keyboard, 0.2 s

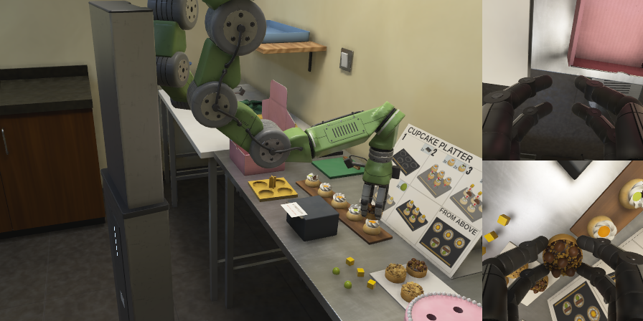R 365 600 1057, 1 100 -1, 42 0 91, 31, tips 19 -23 146, 18 24 146, -18 23 146, -18 -24 146. L -60 579 1684, 0 100 0, 45 0 -90, 24, tips 18 20 147, 18 -20 147, -18 -20 147, -18 20 146. Base. Camera 724, 1 40 92, 100 -2 0

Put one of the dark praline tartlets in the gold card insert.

R> a23 r2 w36 x14
